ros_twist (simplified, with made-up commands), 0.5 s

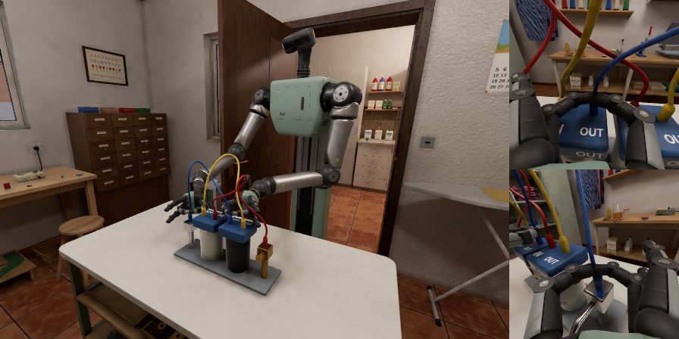R 704 -21 161, 63 78 -4, 78 -63 -5, 0, tips 0 -8 129, 23 77 145, 0 3 129, -23 77 145. L 664 154 204, 95 31 -4, 31 -95 -4, 0, tips 0 9 131, 23 -96 135, 0 -7 133, -23 -95 135. Base. Camera 1098 672 521, -70 -67 -25, -69 72 2

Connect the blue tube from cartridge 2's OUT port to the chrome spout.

right_twist: {linear: {x: -0.001, y: 0.000, z: 0.001}, angular: {x: 0.00, y: 0.00, z: 0.00}}
right_gripper: {position: 0.000}
right_thumb: {thumb_x: 0.000, thumb_y: -0.050, thumb_z: 0.037}
right_index: {index_x: 0.000, index_y: 0.034, index_z: -0.019}
right_middle: {middle_x: 0.000, middle_y: 0.067, middle_z: 0.060}
right_ring: {ring_x: 0.000, ring_y: 0.031, ring_z: -0.018}
left_twist: {linear: {x: -0.002, y: 0.000, z: 0.001}, angular: {x: 0.00, y: 0.00, z: 0.00}}
left_gripper: {position: 0.005}
left_thumb: {thumb_x: 0.000, thumb_y: 0.027, thumb_z: 0.006}
left_index: {index_x: 0.000, index_y: -0.004, index_z: -0.002}
left_middle: {middle_x: 0.000, middle_y: -0.034, middle_z: 0.006}
left_ring: {ring_x: 0.000, ring_y: -0.004, ring_z: -0.002}
cmd_vel: {linear: {x: 0.000, y: 0.000}, angular: {z: 0.000}}
